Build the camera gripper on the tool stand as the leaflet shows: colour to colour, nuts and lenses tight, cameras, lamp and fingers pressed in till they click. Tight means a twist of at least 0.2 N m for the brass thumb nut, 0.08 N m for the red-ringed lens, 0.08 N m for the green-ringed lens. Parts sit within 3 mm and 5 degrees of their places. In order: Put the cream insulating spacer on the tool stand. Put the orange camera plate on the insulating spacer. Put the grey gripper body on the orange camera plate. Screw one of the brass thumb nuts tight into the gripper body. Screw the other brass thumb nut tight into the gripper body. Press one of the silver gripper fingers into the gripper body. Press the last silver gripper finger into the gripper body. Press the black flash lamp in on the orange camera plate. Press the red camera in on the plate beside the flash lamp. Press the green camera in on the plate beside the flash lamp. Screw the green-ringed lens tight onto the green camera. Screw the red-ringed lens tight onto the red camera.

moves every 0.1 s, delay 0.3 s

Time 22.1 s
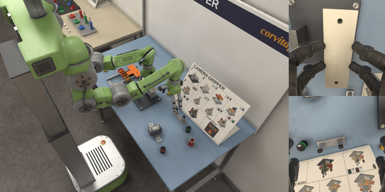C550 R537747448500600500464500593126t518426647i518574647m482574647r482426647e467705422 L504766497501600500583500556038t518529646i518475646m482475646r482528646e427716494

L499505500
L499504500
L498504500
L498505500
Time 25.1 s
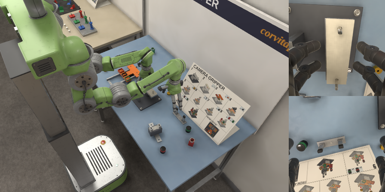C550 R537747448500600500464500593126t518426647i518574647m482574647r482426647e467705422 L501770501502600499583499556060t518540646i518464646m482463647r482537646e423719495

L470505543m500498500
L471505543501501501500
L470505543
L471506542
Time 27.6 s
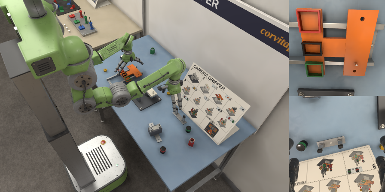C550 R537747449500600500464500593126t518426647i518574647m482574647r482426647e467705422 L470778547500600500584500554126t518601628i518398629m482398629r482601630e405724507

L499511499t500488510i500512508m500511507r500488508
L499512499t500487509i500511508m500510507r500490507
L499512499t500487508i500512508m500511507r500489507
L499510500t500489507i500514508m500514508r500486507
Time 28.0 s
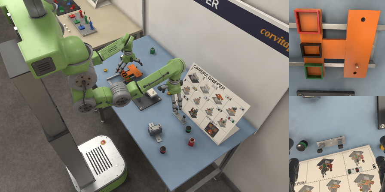C550 R537747449500600500464500593126t518426647i518574647m482574647r482426647e467705422 L470780547500600499584500554126t518593634i518406634m482406634r482593635e405725507

L499508500t500491504i500514505m500514506r500486505
L499505500t500493502i500507503m500512504r500490503
Lt500494500i500503501m500503501r500497501
Lt500502499i500511504m500510504r500490504
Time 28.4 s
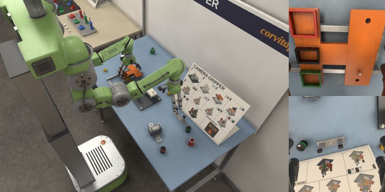C550 R537747449500600500464500593126t518426647i518574647m482574647r482426647e467705422 L470786547500600499584501554126t518576646i518422645m482422644r482577645e404726507

Lt500491503i500530506m500529506r500471506
Lt500478505i500546505m500546505r500454504
Lt500478505i500541505m500541505r500456505
Lt500481505i500536505m500535505r500460505
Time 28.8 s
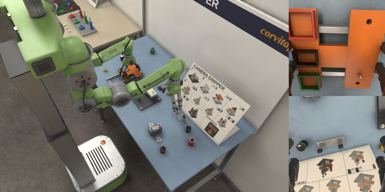C550 R537747448500600500464500593126t518426647i518574647m482574647r482426647e467705422 L470787547500600499584500554126t518574646i518427646m482427646r482572646e404726507

Lt500484504i500533505m500532505r500463505
Lt500485504i500530505m500530505r500466505
Rt500503500i500498500m500498500r500502500 L499500500t500487503i500527505m500527505r500468505
R496502497t500508500i500492500m500492500r500508500 L499496500i500526505m500526505r500470505
R493505492500500501500t500512500i500488500m500488500r500512500 L500490499t500488503i500525505m500524505
R486510485499500502500t500510500i500489500m500489500r500511500 L506481494i500524505m500523505r500471505
R480514478498499503500t500508500i500489500m500489500r500511500 L512474486i500523505m500522505r500472506
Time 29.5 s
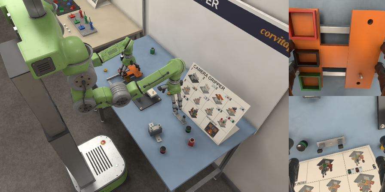C550 R537747448500600500464500593126t518428647i518572647m482572647r482428647e467705421 L470786547500600500584500554126t518573646i518429647m482429647r482572646e404726506

R475519471498499504500t500505500i500489500m500489500r500511500 L518471477t500489503i500522505r500473505
R472523467498499505500t500505500i500489500m500489500r500511500 L524471471m500521505
R470525466498499505500t500506500i500491500m500491500r500509500 L528473467r500474505
R471526467498499505500t500507500i500496500m500496500r500504500 L528476465
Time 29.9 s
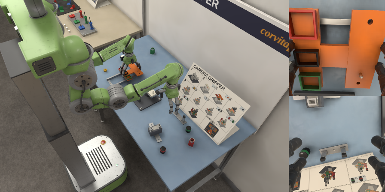C550 R532752443497600499463500593103t518440647i518559647m482559647r482441647e462707419 L473780544500600500584500554126t518573646i518429647m482429647r482572646e406725506

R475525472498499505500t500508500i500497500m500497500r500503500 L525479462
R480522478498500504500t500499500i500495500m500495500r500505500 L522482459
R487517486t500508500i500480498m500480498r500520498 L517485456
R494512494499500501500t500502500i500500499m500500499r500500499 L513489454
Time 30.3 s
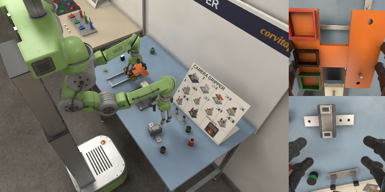C550 R520762428490599496462500593084t518448647i518548647m482548647r482452647e451712413 L484769531500600500584500554126t518573646i518429647m482429647r482572646e413721504

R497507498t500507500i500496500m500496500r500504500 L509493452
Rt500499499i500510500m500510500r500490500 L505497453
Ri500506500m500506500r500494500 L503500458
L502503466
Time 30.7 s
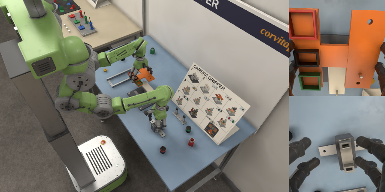C550 R514770422486599495462500592069t518454647i518539646m482539646r482461646e447715411 L493763510500600500584500555126t518573646i518429647m482429647r482572646e419718497

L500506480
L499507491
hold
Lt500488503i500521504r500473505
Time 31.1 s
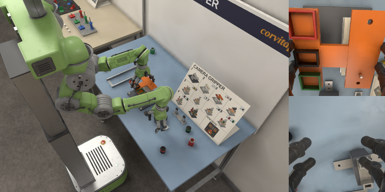C550 R514771422486599494462500593075t518454646i518545646m482545646r482455646e447715411 L495764494500600500584500554126t518573646i518429647m482429647r482572646e420719492

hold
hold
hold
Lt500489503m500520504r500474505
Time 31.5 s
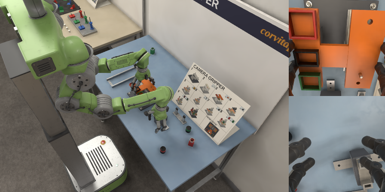C550 R514771422486599494462500593076t518454646i518546646m482546646r482454646e447715411 L495766492500600500584500554126t518573646i518429647m482429647r482572646e420720492

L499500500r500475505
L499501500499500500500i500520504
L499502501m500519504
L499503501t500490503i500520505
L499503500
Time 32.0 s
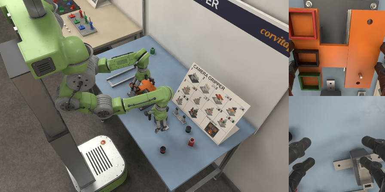C550 R514771422486599494462500593076t518454646i518546646m482546646r482454646e447715411 L495767491500600499584500554126t518572646i518429647m482428646r482572646e420720492

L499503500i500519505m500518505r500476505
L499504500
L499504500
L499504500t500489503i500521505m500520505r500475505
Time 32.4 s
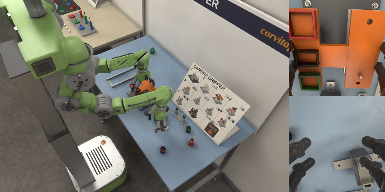C550 R514771422486599494462500593076t518454646i518546646m482546646r482454646e447715411 L495769492500600499584501554126t518572646i518428647m482428646r482572646e420720492

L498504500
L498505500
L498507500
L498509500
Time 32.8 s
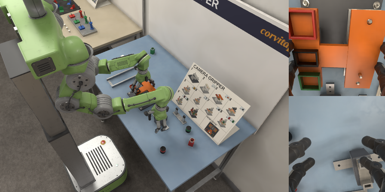C550 R514771422486599494462500593076t518454646i518546646m482546646r482454646e447715411 L496771492500600499584501555126t518572646i518428647m482428647r482572646e419721492

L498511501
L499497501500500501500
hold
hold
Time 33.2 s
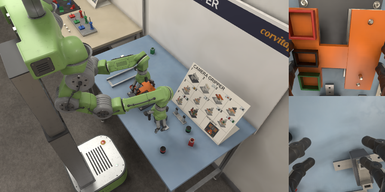C550 R514771422486599494462500593076t518454646i518546646m482546646r482454646e447715411 L496772492502600499584499554126t518572646i518428646m482428647r482572646e419722492

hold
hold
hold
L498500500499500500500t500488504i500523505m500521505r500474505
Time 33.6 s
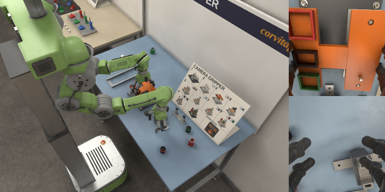C550 R514771422486599494462500593076t518454646i518546646m482546646r482454646e447715411 L496772492501600500584500554126t518572646i518428646m482428646r482571646e419722492

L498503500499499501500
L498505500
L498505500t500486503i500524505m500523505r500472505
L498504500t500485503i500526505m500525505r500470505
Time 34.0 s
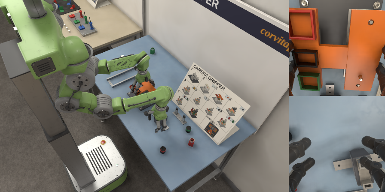C550 R514771422486599494462500593076t518454646i518546646m482546646r482454646e447715411 L495772492500600499584500555126t518572647i518428646m482428646r482571646e419722492

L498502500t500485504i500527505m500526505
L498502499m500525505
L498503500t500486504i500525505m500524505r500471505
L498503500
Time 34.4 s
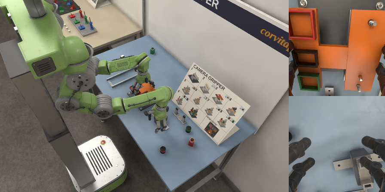C550 R514771422486599494462500593076t518454646i518546646m482546646r482454646e447715411 L496774492500600499583501555126t518572646i518428646m482428646r482571646e419722492

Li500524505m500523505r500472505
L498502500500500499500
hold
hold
